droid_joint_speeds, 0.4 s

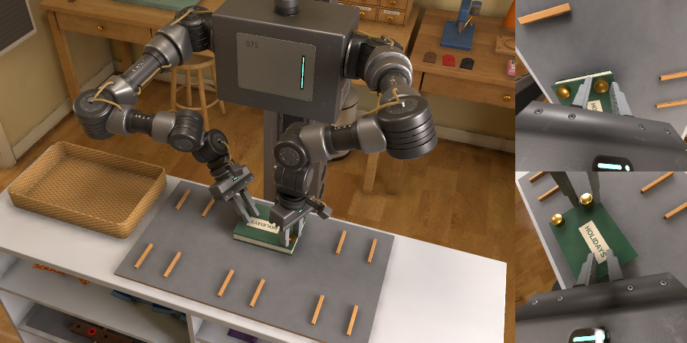R joints 77 21 -95 125 -49 -34 107, 415 36 51, 23 61 -76, 94 -35 1, 20. L joints 103 22 -115 117 -67 2 68, 450 158 53, 0 0 -100, 90 -43 0, 33. Torso joints 716. Base. Camera 1309 403 1053, -70 -27 -66, -35 94 -1

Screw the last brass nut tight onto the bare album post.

[0.00, 0.00, 0.00, 0.00, 0.00, 0.00, 0.00, 0.82, -0.09, 0.04, 0.13, -0.01, -0.13, -0.02, 2.17, 0.70, 0.000, 0.000, 0.000, 0.000]
